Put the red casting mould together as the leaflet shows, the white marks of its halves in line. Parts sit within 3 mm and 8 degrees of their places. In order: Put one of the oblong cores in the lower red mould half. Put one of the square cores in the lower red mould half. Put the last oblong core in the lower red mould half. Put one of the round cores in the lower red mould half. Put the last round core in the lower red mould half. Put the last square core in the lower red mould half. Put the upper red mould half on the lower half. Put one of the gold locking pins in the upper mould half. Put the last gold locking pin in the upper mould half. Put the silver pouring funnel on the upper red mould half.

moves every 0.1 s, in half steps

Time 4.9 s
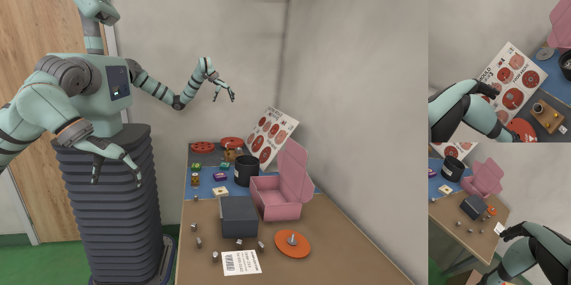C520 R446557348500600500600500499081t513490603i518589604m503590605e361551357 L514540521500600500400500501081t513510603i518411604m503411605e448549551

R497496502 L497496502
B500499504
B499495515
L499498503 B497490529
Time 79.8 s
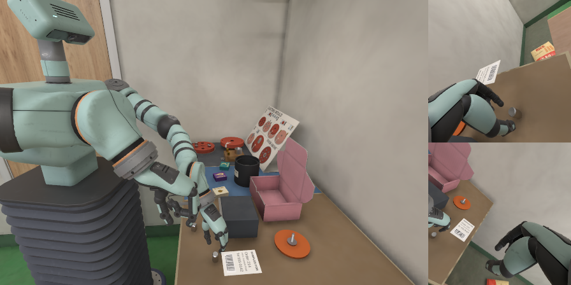C520 R486558318500600500599500489011t512523604i513556605m505537562e399505282 L501611352500600500425500566018t513482605i513440605m505464562e457552436

L499496498500498500500t500499500i499501500
L500498496497492499500e496492484
L498502497497486499500
L499508498500484500500e489488476
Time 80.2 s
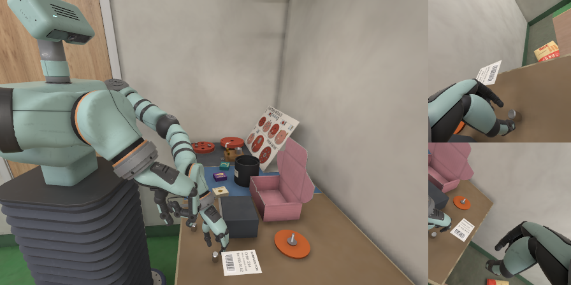C520 R486558318500600500599500489011t512523604i513556605m505537562e399505282 L502612351500600500423500563017t513482605i512440605m505464562e456551434

L499514498500486500500e487490473
L498516501500490500500t500496500i500503500e485500478
L498516504500494500500t500494500i500505500e488502484
L498512504e490500487
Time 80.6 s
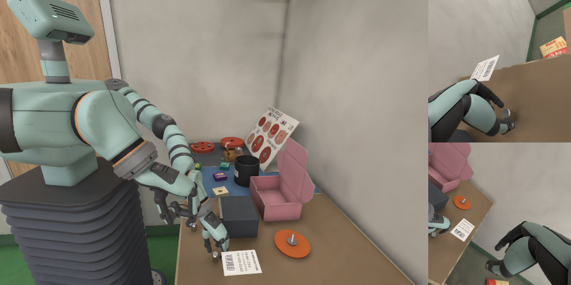C520 R486558318500600500599500489011t512523604i513556605m505537562e399505282 L502616351500600500417500555013t513479605i512442605m505464562e454550430

L497506502t500495500i500505500e492500491
Lt500495500i501505500e493498492
Lt500495500i501505500
L498496504t500497500
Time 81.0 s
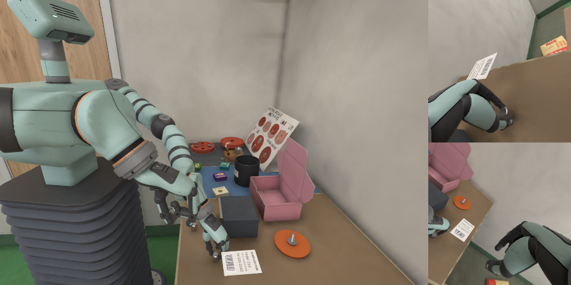C520 R486558318500600500599500489011t512523604i513556605m505537562e399505282 L502617350500600500417500555007t513474605i513447606m505464562e453550428

Lt500496499i500504499
Lt501492497i501508497m500500498
L498494504t501489496i501511496m500500497
L496480505
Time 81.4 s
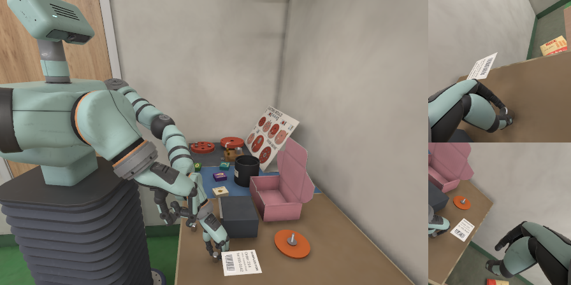C520 R486558318500600500599500489011t512523604i513556605m505537562e399505282 L502617350500600500417500555005t513473605i513448605m505463561e453550429

L497462506t501488497i502511497m500500497
L497444515499498498500m500500497
L495430528500496500500e541460544
L496426553500490500500e547454563
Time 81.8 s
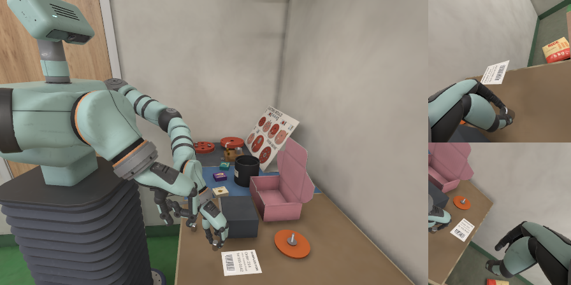C520 R486558318500600500599500489011t512523604i513556605m505537562e399505282 L502609352501600499416501554004t513473605i513448606m506463558e461544436

L496430578500486500500t501489496m500500497e546458582
L496442594501484502500e538464591
L494458602501482502500e529470592
L492472608501482502500m500500498e521476594
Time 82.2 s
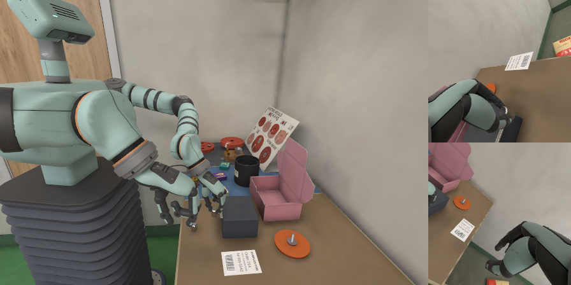C520 R486558318500600500599500489011t512523604i513556605m505537562e399505282 L501594372501600499410501544004t513473604i513448606m506463555e469535456

L494482611501482502500e514482593
L494488611501480502500e505484591
L494492611501480502500t501489497m500499499
L494496611503480501500
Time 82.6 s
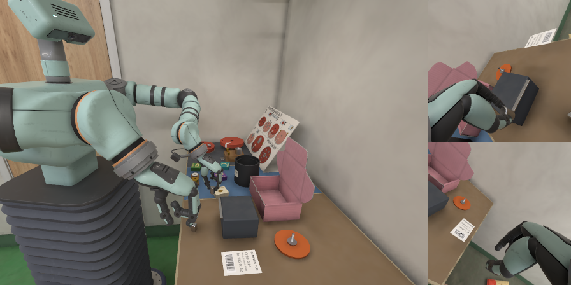C520 R486558318500600500599500489011t512523604i513556605m505537562e399505282 L500592397501600499405501530004t513473604i513448606m506463553e471531478

L494498611503480501500
L495498613501482502500
L495498613501482502500
L494498611501480502500e469480584
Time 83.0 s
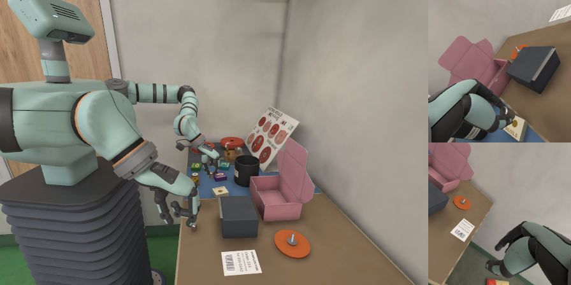C520 R486558318500600500599500489011t512523604i513556605m505537562e399505282 L499592418501600499402501518005t513473604i513448606m506462553e466529498

L492500612501480502500
L494498611502480499500
L494498611502480499500
L494498611501482502500
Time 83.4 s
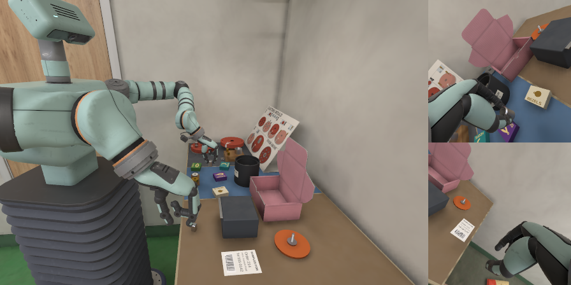C520 R486558318500600500599500489011t512523604i513556605m505537562e399505282 L498592445501600499400501501005t513473604i513448606m506462553e456526516

L494498611501482502500
L494498611503480501500
L493498610503480501500
L494498607500482500500e439468546
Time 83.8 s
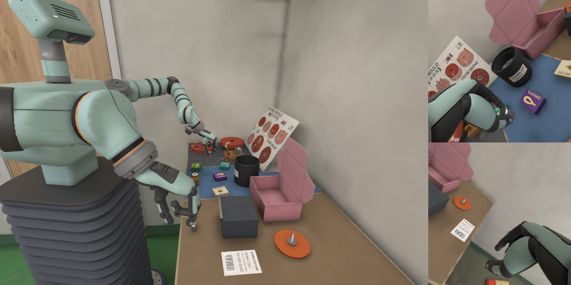C520 R486558318500600500599500489011t512523604i513556605m505537562e399505282 L496592470500600500401500487005t513473604i513448606m506462553e442521530

L495496609500482500500
L495496609500480500500
L494498607502480499500
L492498608503482501500
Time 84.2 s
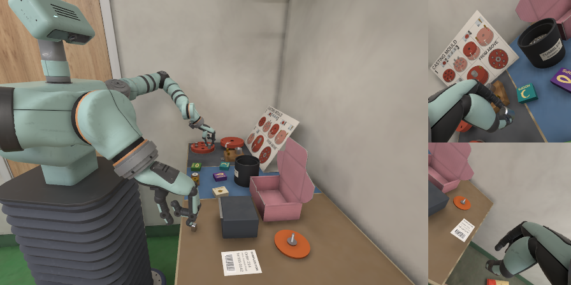C520 R486558318500600500599500489011t512523604i513556605m505537562e399505282 L495592494501600500404501473005t513473604i513448606m506462553e428514538

L493496610501482502500
L495496609500482500500
L494498607502482499500
L494498607502480499500
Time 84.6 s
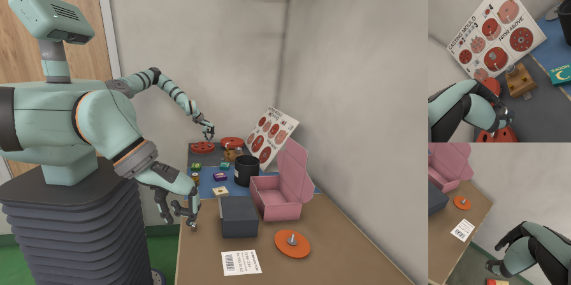C520 R486558318500600500599500489011t512523604i513556605m505537562e399505282 L494592519500600500408500460005t513473604i513448606m506462553e417510542

L494498607500480500500
L494506607500482500500
L495514604502484499500
L495526593502486499500
